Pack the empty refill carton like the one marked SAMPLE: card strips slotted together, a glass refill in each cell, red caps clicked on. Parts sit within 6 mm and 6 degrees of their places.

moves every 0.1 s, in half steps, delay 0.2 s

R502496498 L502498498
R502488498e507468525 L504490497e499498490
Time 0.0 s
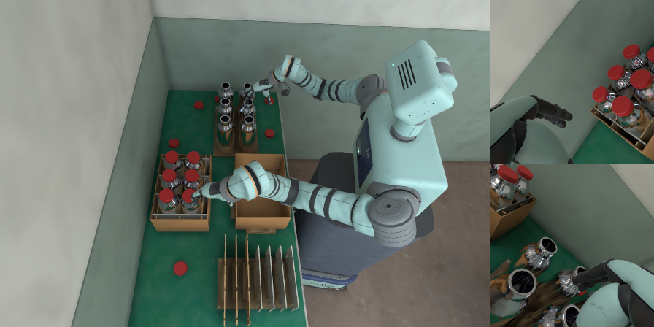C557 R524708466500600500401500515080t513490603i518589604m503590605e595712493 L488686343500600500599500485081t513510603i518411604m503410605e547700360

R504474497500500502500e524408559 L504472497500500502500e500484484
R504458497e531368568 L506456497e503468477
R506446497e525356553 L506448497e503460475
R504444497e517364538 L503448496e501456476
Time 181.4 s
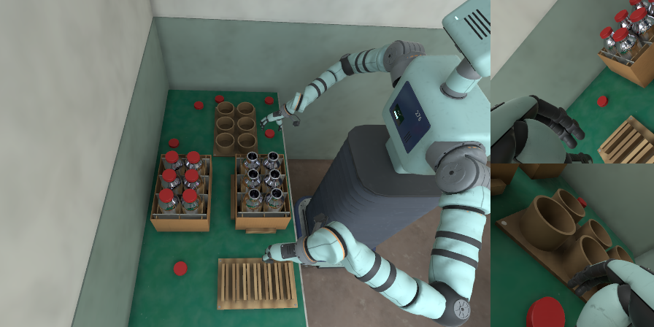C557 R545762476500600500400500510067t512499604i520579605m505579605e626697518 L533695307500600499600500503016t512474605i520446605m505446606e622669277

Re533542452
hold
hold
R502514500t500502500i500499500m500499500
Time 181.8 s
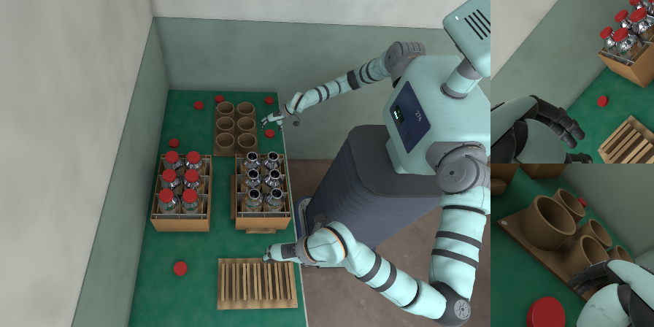C557 R545762476500600499400500510067t512499604i520579605m505579605e635709508 L533695306500600499600500503016t512474605i520446605m505446606e622669277

R502528498t500505500i500495500m500495500
R500530498502500500500t500505500
R500526500t500505500i500496500m500495500
R502516500t500505500i500495500m500495500
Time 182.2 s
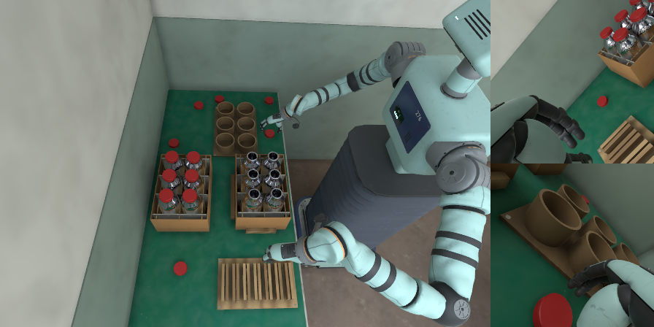C557 R545766476500600500400500510062t513502604i520577605m505577605e635710506 L533695307500600499600500503016t512474605i520446605m505446606e621669277

R502506500t500505500m500495500
Rt500505500i500495500m500495500
Rt500504500i500495500m500495500
Rt500504500i500495500m500495500
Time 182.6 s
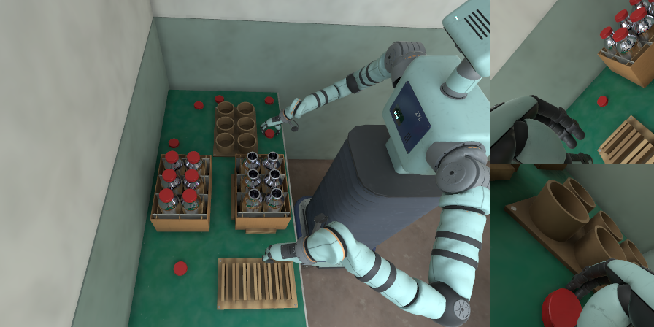C557 R545770476500600501400500510051t513508604i520571605m505571605e635711505 L533695307500600499600500503016t512474605i520446605m505446606e621669277

Rt500504500i500495500m500495500
Rt500499500i500495500m501500500
Rt500509500m500496499
Rt502526495i498489498m500488497
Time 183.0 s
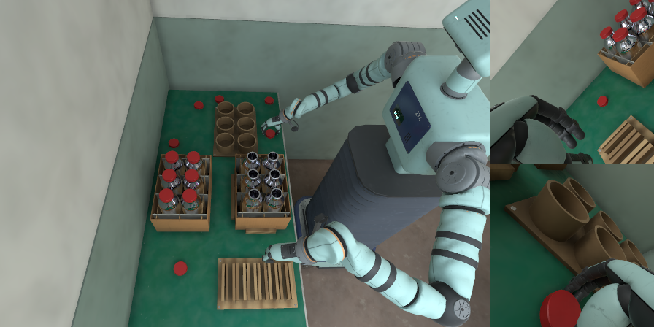C557 R545770476500600501400500510044t513510605i520567606m505566606e635711505 L533695307500600499600500503016t512474605i520446605m505446606e622669277

R502492500t504541486i498482495m499481493
R500470496t505543483i498479494m499479492
R501446488t504543482i498476493m500477491
R500426468500494500500i497476494
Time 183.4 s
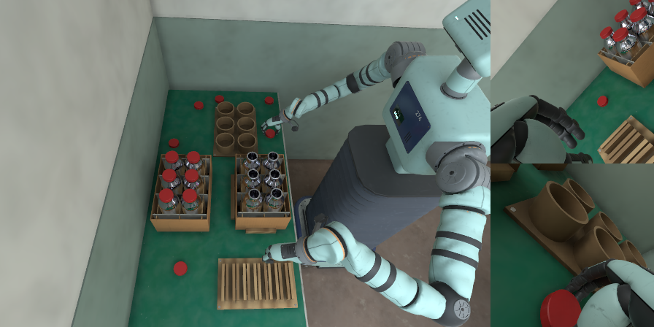C557 R545768475500600501400500510040t513513604i520566605m505566605e635711505 L533695307500600499600500503016t512474605i520446605m505446606e621669277

R497416448500486500500
R494414436500484500500
R494416432500484500500
R494418430498484500500
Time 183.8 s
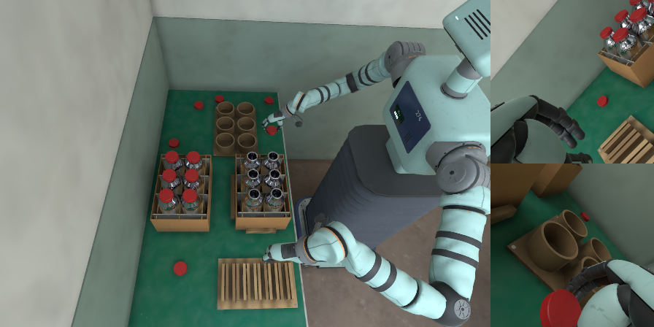C557 R545752467499600501400499503040t512513604i521565605m506565605e633710505 L533695307500600499600500503016t512474605i520446605m505446606e622669277

R494418430498484498500e445498475
R496418430500484498500
R496418432500484500500
R494418432500484500500t506543482m498477492
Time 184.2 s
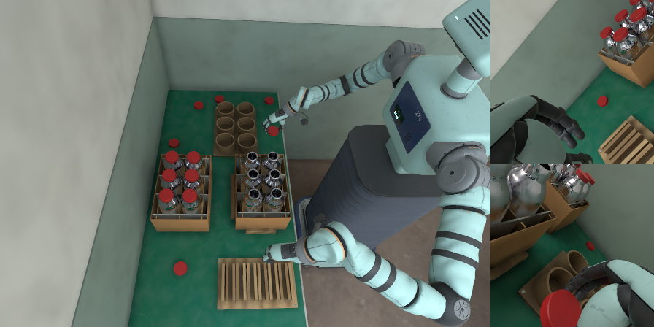C557 R543734451500600500400500491040t512513604i521565605m506565605e623711500 L533695306500600499600500503016t512474605i520446605m505446606e621669277

R494418428500482500500
R494426422498482500500
R495440416498482500500
R493460407500480500500
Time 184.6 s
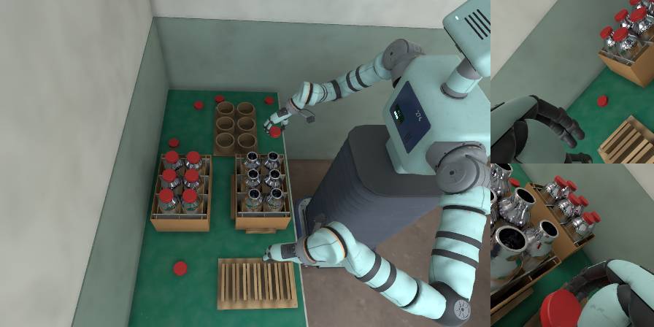C557 R541716434499600501403499478040t513513604i520565605m504565605e609710490 L533695306500600499600500503016t512474605i520446605m505446606e622669277

R493480405500478500500
R494494426498482500500
R497502452498488500500
R501502478
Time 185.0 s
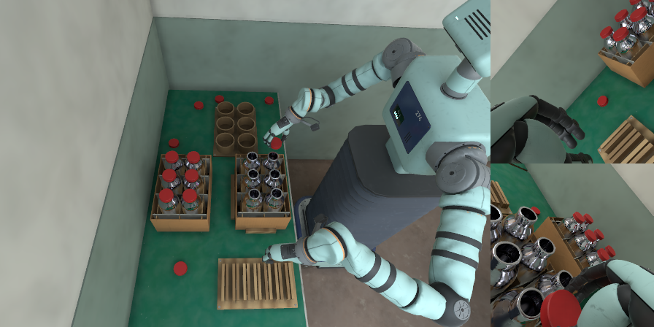C557 R540710414500600501407500463040t513513604i520565605m504565605e597706476 L532695306500600499600500503016t512474605i520446605m505446606e622669277

hold
hold
hold
R502516502
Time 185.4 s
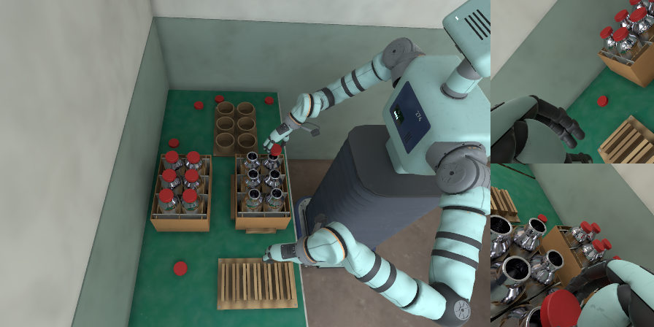C557 R539710409500600500409500460040t513513604i520565605m504565605e595705472 L533695306500600499600500503016t512474605i520446605m505446606e622669277

R502534504
R502536506
R502532504500500502500
R502526504
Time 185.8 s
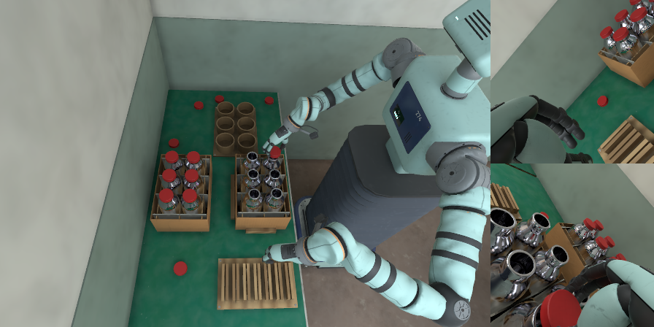C557 R539715409500600500408500460040t513513604i520565605m504565605e596706473 L533695306500600500600500503016t512474605i520446605m505446606e622669277

R502522502
R502518500
R502516502
R502516504
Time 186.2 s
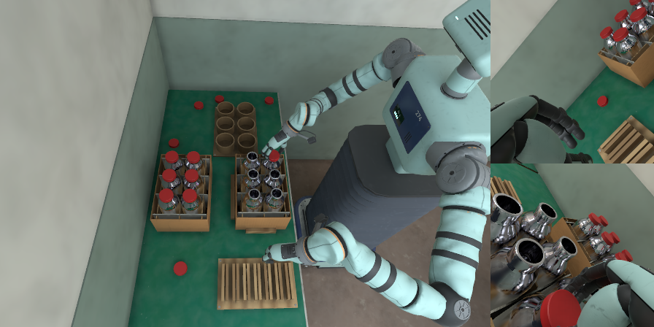C557 R539722410499600501409499460040t513513604i520565605m504565605e599708475 L533695306500600499600500503016t512474605i520446605m505446606e622669277

R502520504
R502520504
hold
hold
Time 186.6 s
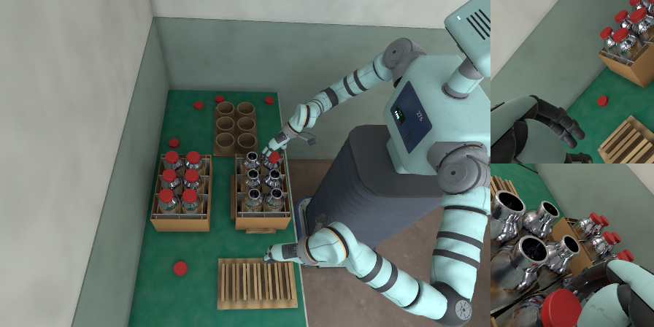C557 R539723410498600500409498460040t513513604i520565605m504565605e600708476 L533695306499600499600501503016t512474605i520446605m505446606e622669277

R502506504
R502496504
R500488502
R502480502
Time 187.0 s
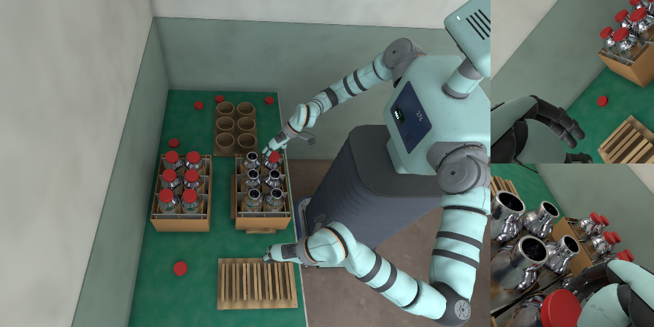C557 R539723410499600500409499460040t513513604i520565605m504565605e599708476 L533695306500600499600500503016t512474605i520446605m505446606e621669277

R504482502
hold
hold
hold
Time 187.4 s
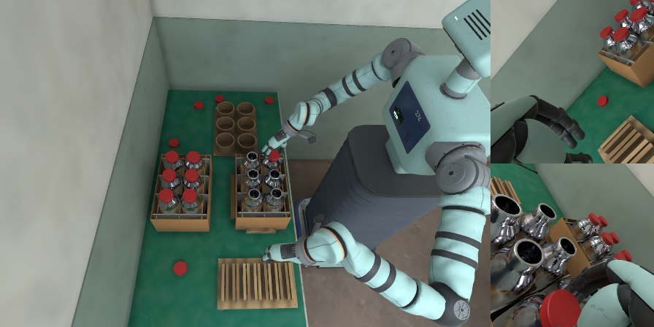C557 R539721410499600500408499460040t514513604i520565605m504565605e599708475 L532695306500600499600500503016t512474605i520446605m505446606e622669277

hold
R502504502
R502512502
hold
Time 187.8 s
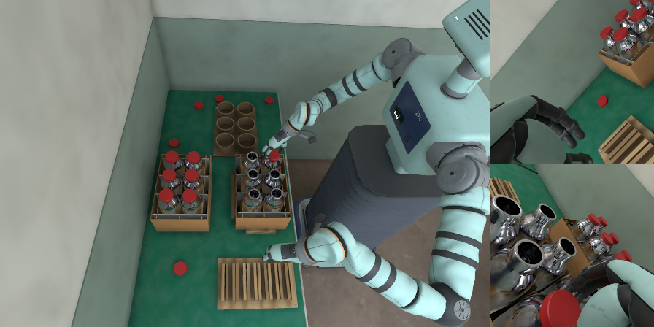C557 R539721410499600500409499460040t514513604i520565605m504565605e599708475 L532695306500600499600500503016t512474605i520446605m505446606e622669277

hold
hold
R502498502t501524495i499488498m501488497
Rt500501500i500499500m500499500
Rt500499500i500501500m500501500
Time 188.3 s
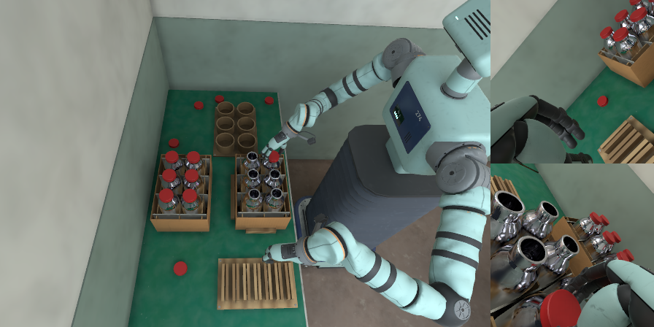C557 R539722410499600500409499460040t514513604i520565605m504565605e599708476 L533695306500600499600500503016t512474605i520446605m505446606e622669277

Rt500499500i500502500m499502500
Rt500499500i500502500m500502500
Rt500499500i500503500m500502500
Rt500492499i500508500m501508500
